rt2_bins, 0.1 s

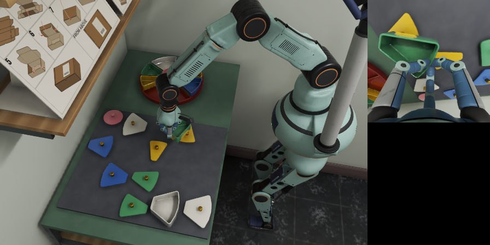R 502 215 91, 0 -2 -100, 69 72 -1, 2, tips 0 -5 143, 7 8 143, -7 8 143. Base. Camera 265 1047 1177, 14 -63 -77, -98 -21 0

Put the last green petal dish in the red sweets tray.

0 128 105 129 125 129 159 255 128 128 128 128 128 128 128 128 128 128 128 128
